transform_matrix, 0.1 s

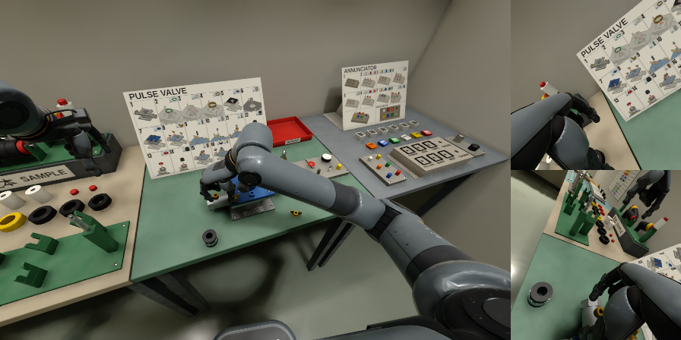R 461 48 106, 0 -1 -100, 33 94 -1, 25, tips 17 16 124, 26 71 125, 6 43 75, -13 40 67. L 521 327 235, 0 0 -100, -97 -26 0, 46, tips 17 -4 124, 27 -89 125, 6 -44 75, -13 -40 66. Base. Head -8 45. Camera 130 -11 535, 70 -10 -71, -14 -99 0
right matrix: -0.943 0.334 -0.001 0.461 0.334 0.943 -0.009 0.048 -0.002 -0.009 -1.000 0.106; gripper: 0.025; thumb: 0.017 0.016 0.124; index: 0.026 0.071 0.125; middle: 0.006 0.043 0.075; ring: -0.013 0.040 0.067
left matrix: 0.257 -0.966 0.003 0.521 -0.966 -0.257 -0.002 0.327 0.002 -0.002 -1.000 0.235; gripper: 0.046; thumb: 0.017 -0.004 0.124; index: 0.027 -0.089 0.125; middle: 0.006 -0.044 0.075; ring: -0.013 -0.040 0.066
base: 0.000 0.000 0.000
head: -0.139 0.785

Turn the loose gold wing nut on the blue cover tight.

right matrix: -0.943 0.334 0.002 0.482 0.334 0.943 -0.005 0.041 -0.004 -0.004 -1.000 0.106; gripper: 0.019; thumb: 0.018 0.023 0.124; middle: 0.006 0.044 0.074; ring: -0.013 0.040 0.066
left matrix: 0.257 -0.966 0.003 0.521 -0.966 -0.257 -0.002 0.327 0.003 -0.002 -1.000 0.235; thumb: 0.017 -0.003 0.124; index: 0.028 -0.089 0.125
head: -0.140 0.785
